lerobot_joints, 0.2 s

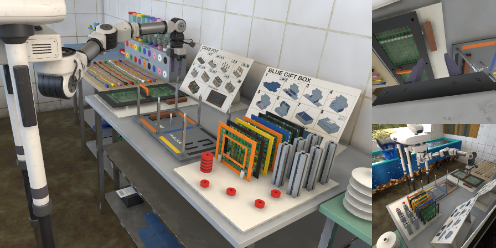R joints -47 108 99 51 71 95 -5, 862 237 985, 0 0 -100, 2 -100 0, 51. Torso joints 583. Base. Camera 1 -1106 1405, 53 75 -41, 83 -55 6
{"j1.pos": -46.7, "j2.pos": 107.7, "j3.pos": 98.6, "j4.pos": 50.9, "j5.pos": 70.8, "j6.pos": 94.6, "j7.pos": -4.8, "grip.pos": 46, "t1.pos": 583.1, "forward.pos": 0.0, "left.pos": 0.0, "turn_left.pos": 0.0}

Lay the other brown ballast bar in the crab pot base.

{"j1.pos": -46.7, "j2.pos": 107.7, "j3.pos": 98.6, "j4.pos": 50.9, "j5.pos": 70.8, "j6.pos": 94.6, "j7.pos": -4.8, "grip.pos": 46, "t1.pos": 583.1, "forward.pos": 0.4, "left.pos": 0.2, "turn_left.pos": 0.0}
